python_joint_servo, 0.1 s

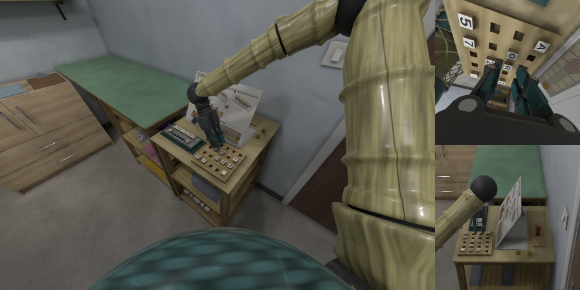R joints 129 14 45 106 -48 -78 13, 620 -48 86, -28 -31 -91, 74 -67 0, 29. Torso joints 515. Head -5 46. Camera 131 -7 565, 70 -6 -71, -8 -100 0
arm.servo_j([2.253, 0.240, 0.781, 1.846, -0.833, -1.353, 0.235])
arm.gripper.move(0.029)
torso.move(0.515)
head.move(-0.083, 0.795)

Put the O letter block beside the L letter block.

arm.servo_j([2.241, 0.235, 0.768, 1.851, -0.841, -1.335, 0.238])
